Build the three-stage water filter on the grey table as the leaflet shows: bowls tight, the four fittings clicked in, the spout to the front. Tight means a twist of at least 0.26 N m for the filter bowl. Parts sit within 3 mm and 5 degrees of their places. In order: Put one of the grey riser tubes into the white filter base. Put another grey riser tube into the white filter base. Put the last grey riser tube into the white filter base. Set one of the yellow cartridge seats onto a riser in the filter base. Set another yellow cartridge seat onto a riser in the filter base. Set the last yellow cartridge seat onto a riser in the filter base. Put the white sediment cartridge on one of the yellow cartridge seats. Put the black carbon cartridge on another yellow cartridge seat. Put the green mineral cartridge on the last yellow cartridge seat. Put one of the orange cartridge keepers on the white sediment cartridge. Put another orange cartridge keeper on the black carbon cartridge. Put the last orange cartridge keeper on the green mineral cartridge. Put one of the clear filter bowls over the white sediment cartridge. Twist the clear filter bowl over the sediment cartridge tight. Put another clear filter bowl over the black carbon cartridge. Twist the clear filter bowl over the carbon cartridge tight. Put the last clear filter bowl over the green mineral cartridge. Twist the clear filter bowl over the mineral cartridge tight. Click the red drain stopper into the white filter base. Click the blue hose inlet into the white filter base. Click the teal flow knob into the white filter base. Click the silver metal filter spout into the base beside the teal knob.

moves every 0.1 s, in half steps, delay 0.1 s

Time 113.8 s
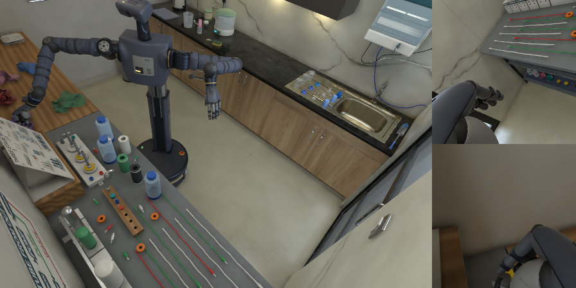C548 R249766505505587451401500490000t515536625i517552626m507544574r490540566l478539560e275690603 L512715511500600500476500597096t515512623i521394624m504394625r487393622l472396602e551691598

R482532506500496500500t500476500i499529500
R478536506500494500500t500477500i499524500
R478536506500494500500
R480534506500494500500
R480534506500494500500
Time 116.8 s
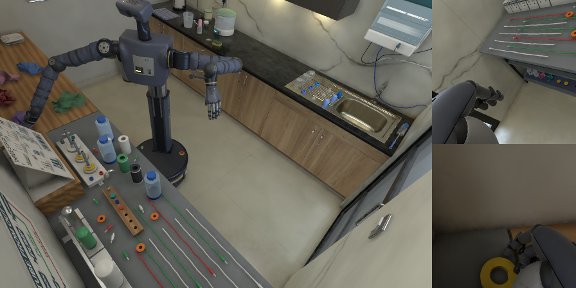C548 R232804505514586452404500472044t516507625i515587626m507544573r490540565l479539559e280713589 L512715511500600500476500597096t515512623i521394624m504394625r487393622l472396602e551691598

R500502498t499512500i500489500m500500497l501501497
Rt499512499i500490499m500500497r500500497
Rt499512498i500489498m500500497r500500497l500500498
Rm500500497r500500497l500500498
Rt500512498i501488498m500500497r500500497l500500498
Rm500500497l500501498
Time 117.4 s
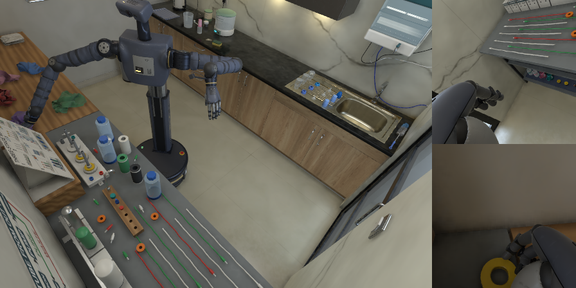C548 R232804505514586452404500472031t516515624i515578625m507544567r491540560l479540554e280713589 L512715511500600500476500597096t515512623i521394624m504394625r487393622l472396602e551691598

R500500500t500512499m500500497r500501497l500501498
R500486500
R500470500i501489499m500501497r499501498l500501498
R498458500
R502452500
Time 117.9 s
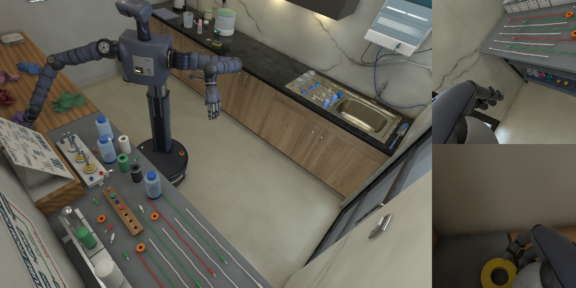C548 R232799505514587452404500472031t515515624i516578625m507545563r490541557l478542552e278708591 L512715510500600500476500597096t515512623i521394624m504394625r487393622l472396602e551691598

R512438504r500502499
R524424508
R544422516
R564426522
R574430522
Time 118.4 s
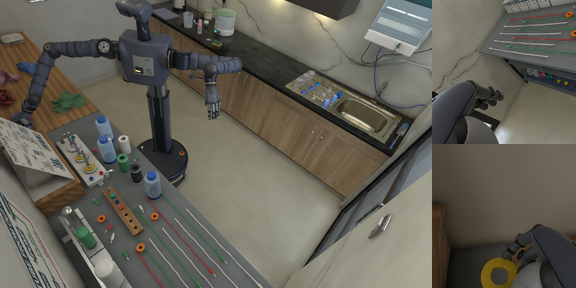C548 R244777509513587452404499472031t515515624i516579625m507545563r490543556l478542551e275693602 L512715511500600500476500597096t515512623i521394624m504394625r487393622l472396602e551691598

R576434522
R580440522500500498500
R586448522t502511499e504466538
R592462520500500500500
R598472518
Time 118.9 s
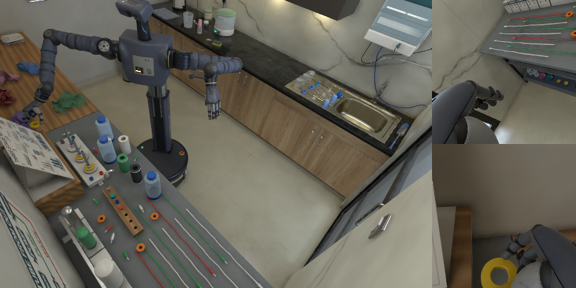C548 R265764515513587452404499473031t516515625i516578625m507545563r490543556l478542551e276681613 L512715511500600500476500597096t515512623i521394624m504394625r487393622l472396602e551691598

R600478512500500498500
R598476502
R598472490
R596470478500502500500
R590470462
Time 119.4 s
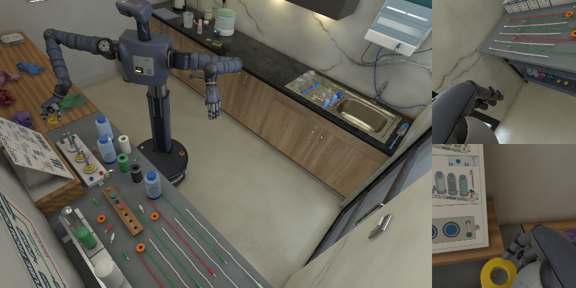C548 R294756514512586451403499474031t516515625i516578625m507545563r490543556l478542551e275684609 L512715511500600500476500597096t515512623i521394624m504394625r487393622l472396602e551691598

R580468448
R566472440
R552482440
R536500454500502500500
R522516470
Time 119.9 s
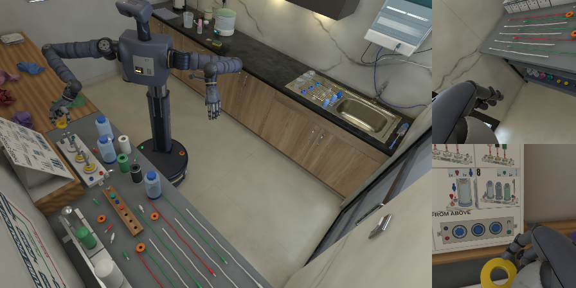C548 R309752500512587451403500475031t516515625i516578625m507545563r490543556l478542551e276698591 L512715510500600500476500597096t515512623i521394624m504394625r487393622l472396602e551691598

R510514486
R504506498
hold
hold
R500510498
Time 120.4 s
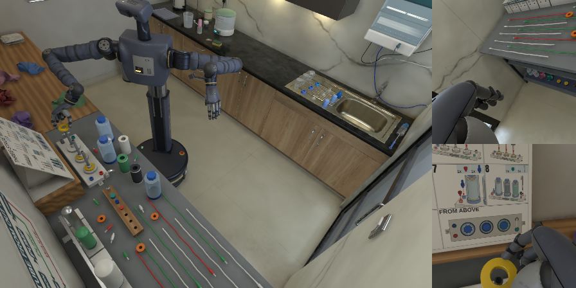C548 R310753499512586451403500475031t516515625i516578625m507545563r490543556l478542551e277700588 L512715511500600500476500597096t515512623i521394624m504394625r487393622l472396602e551691598

R498524498
R498534500
R500542500
R500560500
R500582502e508524486
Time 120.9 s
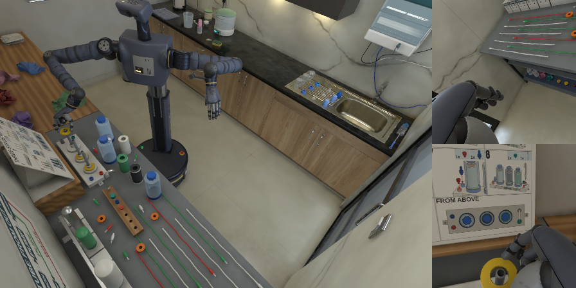C548 R310764498512587451403500475031t516515625i516578625m507545563r490543556l478542551e278704587 L512715511500600500476500597096t515512623i521394624m504394625r487393622l472396602e551691598

R500592500
R500588500
R500574502
R500552502
R500538502500500498500
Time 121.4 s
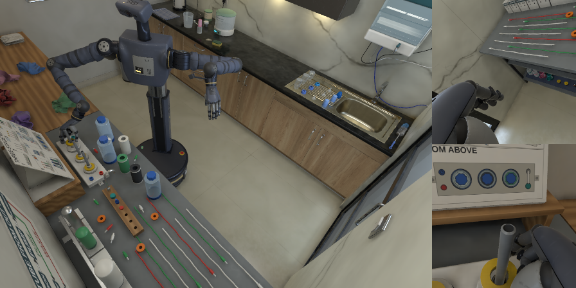C548 R310787498513586451403500475031t516515625i516578625m507545563r490543556l478542551e281713584 L512715510500600500476500597096t515512623i521394624m504394625r487393622l472396602e551692598

R500530502
R500526500
R500524500
R500514500
R500504500
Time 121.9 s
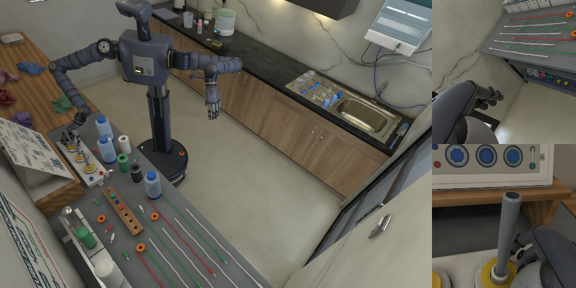C548 R310792499513586451403500475031t516515625i516578625m507545563r490543556l478542551e282716583 L512715510500600500476500597096t515512623i521394624m504394625r487393622l472396602e551691598

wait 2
R500500500t500509499i500491499
R500498500t500503500i500497500
Rt500499500i500501500
R500494500t500498500i500502500
R500482500t500497500i500503500
R500472498t500496500i500504500
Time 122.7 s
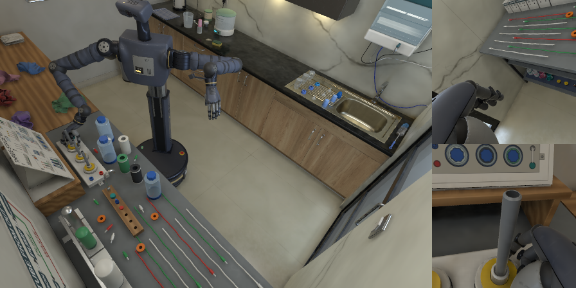C548 R310790499513586451403500475035t516513625i515581626m507545563r490543556l478542551e282715583 L512715511500600500476500597096t515512623i521394624m504394625r487393622l472396602e551692598

R500466500t500493500i500506500m500499505r500498504l500499501
R500464500t499494500m500498507r500499503l501498505
R500476500m500499508r500498507l500499504
Rt499499500m500500506l500499503
Rm500500504r500500504l500500502
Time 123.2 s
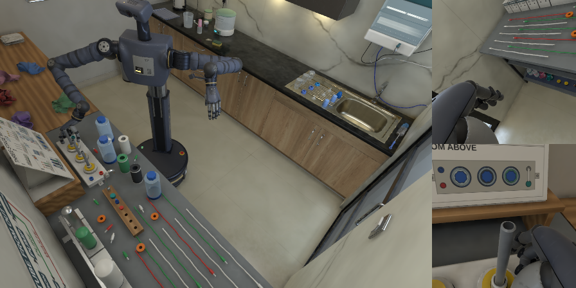C548 R310784499513586451403500475044t515506625i515587626m507543570r490541562l478540555e280712584 L512715511500600500476500597096t515512623i521394624m504394625r487393622l472396602e551692598

Rm500500503r500500502
Rr500500502l500500502
Rt500498500i501503500m499500505
Rt500492500i503510500m498505522
Rt500486499i506512500m498528543l501499501
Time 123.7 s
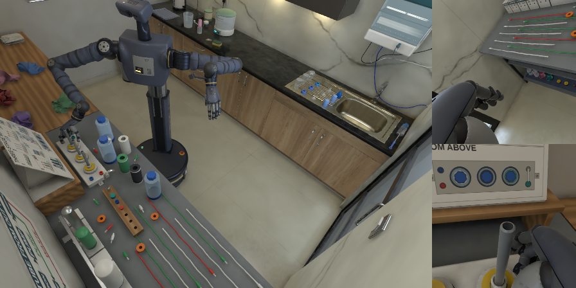C548 R310784498513586451403500475048t515504625i516591626m505543582r490541565l478540558e280712584 L512715511500600500476500597096t515512623i521394624m504394625r487393622l472396602e551692598

Rt500485499i506511500m501552544r500500501
Rt500489499i502509499m502552527l501500501
Ri503506499m501537507l500500501
Ri502503499m500517500
hold
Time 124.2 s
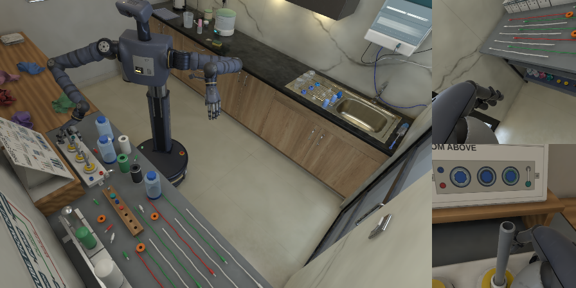C548 R310784499513586451403500475096t515488623i524606624m506605625r490541566l479539560e280712584 L512715511500600500476500597096t515512623i521394624m504394625r487393622l472396602e551692598

Rt500499500
hold
hold
R504478500502498500500t500510502i500489501m500492500e496484496
R508452498502496502500t500512502i500486501m500488500
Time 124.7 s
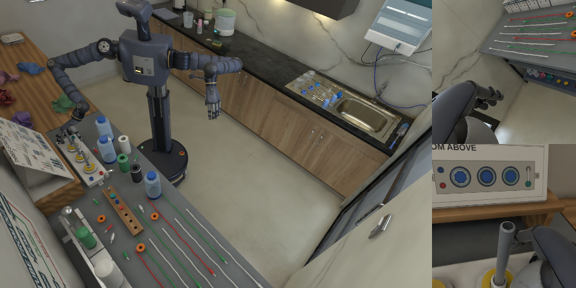C548 R310782499513587452403501474096t515490624i524603625m506604625r490541566l479539560e280711584 L512715511500600500476500597096t515512623i521394624m504394625r487393622l472396602e551692598

R512426496502494502500t500508501i500494500m500488500
R516406498504494500500t500504500i500497500m500495500
R520396498504492500500t500503500m500497500
R524400496504490502500t500501500m500499500
R534422494506486502500t500505501i500496501m500496500r500500498l500500499
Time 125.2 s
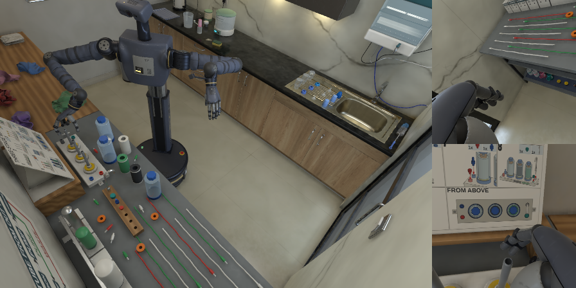C548 R315757498515588455405500468078t515500625i524593625m506593625r490541566l479539560e278703585 L512715511500600500476500597096t515512623i521394624m504394625r487393622l472396602e551691598

R546448494510482504500t500501500i500499500m500499500r500499500l501500500
R564472494512476506500t500504500i500498500m500498500r500500499l500500499e510504458
R578490492514470506500t500508500i500497500m500497500r500500497l501500498e516508446
R584498494514468508500t500498500i500501500m500501500r500500501l500500501
R586500496514466508500t500496500l500500501
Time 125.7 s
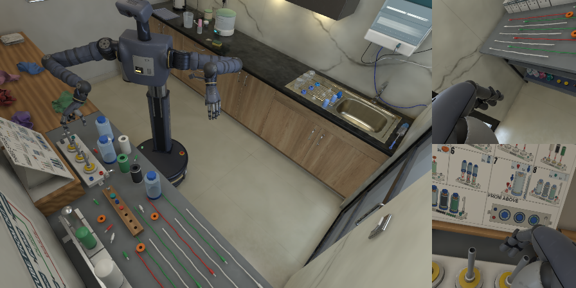C548 R336750497519594472418500443071t515504625i524590626m506590625r490540565l479539559e281704573 L512715510500600500476500597096t515512623i521394624m504394625r487393622l472396602e551691598

R588498500514466508500t500495499r500500502
R586498502512466510500
R586500504512466512500
R586500506510468512500e544508432
R586500508510468512500
